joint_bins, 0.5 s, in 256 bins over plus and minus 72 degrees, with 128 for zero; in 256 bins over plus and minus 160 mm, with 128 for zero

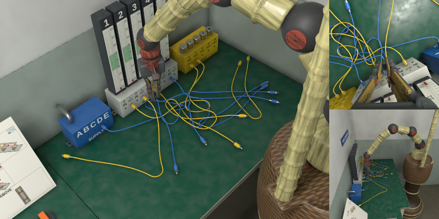R joints -29 41 28 71 -1 38 35, 628 327 112, 3 0 -100, 9 100 0, 12. Torso joints 330. Base. Camera -404 604 1186, 64 -19 -74, -35 -93 -6

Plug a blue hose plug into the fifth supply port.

111 134 124 120 129 133 111 13 128 128 128 128
